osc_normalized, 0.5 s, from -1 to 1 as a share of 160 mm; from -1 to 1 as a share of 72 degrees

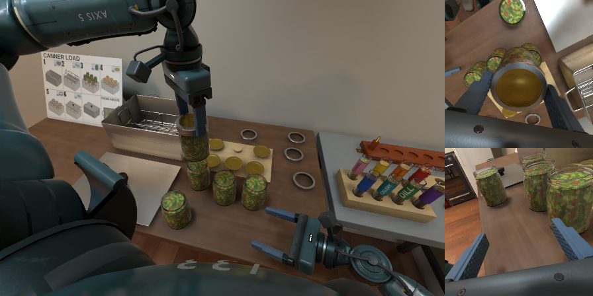R 328 72 56, -7 96 -26, 100 7 -1, 88. L 347 290 282, 1 0 -100, 39 92 0, 70. Base. Head 33 43. Camera 99 46 520, 61 40 -68, 55 -83 0

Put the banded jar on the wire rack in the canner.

[0.000, 0.000, 0.000, 0.000, 0.000, 0.000, -0.59, 0.070, 0.751, 0.008, -0.002, 0.000, 0.369, -0.10, 0.000, 0.000, 0.000, 0.000, 0.000]
